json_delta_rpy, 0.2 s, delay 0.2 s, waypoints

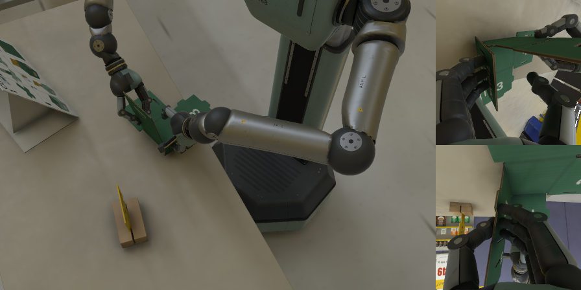R 485 -186 88, 16 77 -61, -98 17 -5, 0, tips 0 -24 143, 23 -6 143, 0 -8 142, -23 -10 142. L 467 -87 106, -11 -64 -76, -11 -75 65, 61, tips 0 39 145, 23 -41 146, 0 -40 146, -23 -39 146. Camera 937 494 1198, -40 -35 -85, -66 75 0

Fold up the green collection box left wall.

{"right": {"position": {"x": -2.2, "y": 0.5, "z": -7.8}, "rotation": {"roll": 0.0, "pitch": 0.7, "yaw": 0.2}, "thumb": {"thumb_x": 0.0, "thumb_y": 16.9, "thumb_z": -6.2}, "index": {"index_x": 0.0, "index_y": -9.1, "index_z": -4.6}, "middle": {"middle_x": 0.0, "middle_y": -5.8, "middle_z": -2.9}, "ring": {"ring_x": 0.0, "ring_y": -1.1, "ring_z": -0.7}}, "left": {"position": {"x": 0.4, "y": -5.7, "z": 2.7}, "rotation": {"roll": -0.8, "pitch": 0.0, "yaw": -0.7}, "grip": 0.47, "thumb": {"thumb_x": 0.0, "thumb_y": 0.1, "thumb_z": 0.0}, "index": {"index_x": 0.0, "index_y": 4.4, "index_z": 0.0}, "middle": {"middle_x": 0.0, "middle_y": 2.0, "middle_z": 0.0}, "ring": {"ring_x": 0.0, "ring_y": 0.1, "ring_z": -0.1}}}
